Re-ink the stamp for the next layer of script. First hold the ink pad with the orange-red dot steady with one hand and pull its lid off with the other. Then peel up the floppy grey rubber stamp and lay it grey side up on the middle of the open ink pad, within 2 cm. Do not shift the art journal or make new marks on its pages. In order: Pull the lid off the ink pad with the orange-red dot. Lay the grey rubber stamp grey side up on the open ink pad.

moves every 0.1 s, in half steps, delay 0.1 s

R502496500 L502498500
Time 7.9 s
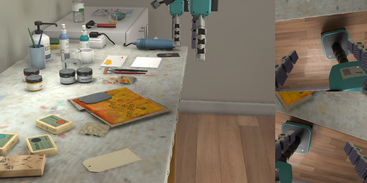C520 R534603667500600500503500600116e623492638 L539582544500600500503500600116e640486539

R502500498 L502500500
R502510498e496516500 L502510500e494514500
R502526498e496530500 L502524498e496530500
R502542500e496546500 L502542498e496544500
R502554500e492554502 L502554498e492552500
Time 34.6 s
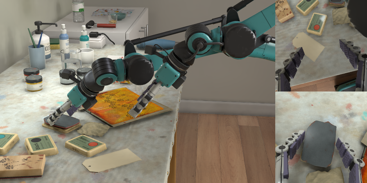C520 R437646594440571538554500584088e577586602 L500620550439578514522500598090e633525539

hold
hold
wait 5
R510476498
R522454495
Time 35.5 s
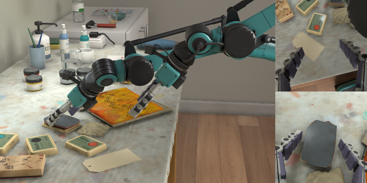C520 R437647594440571538554500584092e577586602 L500620550439578514522500598090e633525539

R540432503
R559422518
R573418538
R581418554
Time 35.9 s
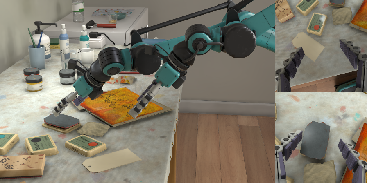C520 R444637595440570538554500584092e581574603 L500620550439578514522500598090e633525539

R586420562
R586424562
R573434554
R559448542
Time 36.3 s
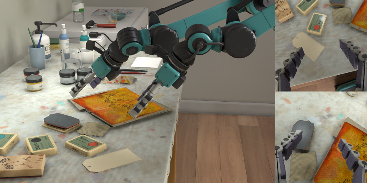C520 R457624605440570538554500584092e593554608 L500620550439578514522500598090e633525539

R537466527
hold
hold
hold
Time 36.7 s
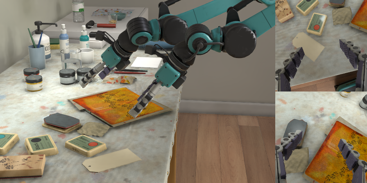C520 R463619609440571538554500584092e600546611 L500620550439578514522500598090e633525539

hold
hold
hold
hold
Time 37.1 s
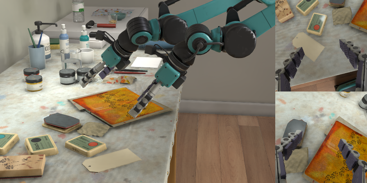C520 R463619609440571538554500584092e600545611 L500620550439578514522500598090e633525539

hold
hold
hold
hold
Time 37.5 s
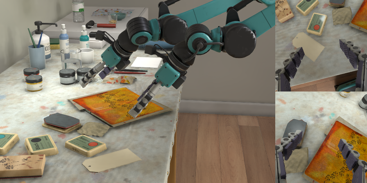C520 R463619609440571538554500584092e600545611 L500620550439578514522500598090e633525539

done
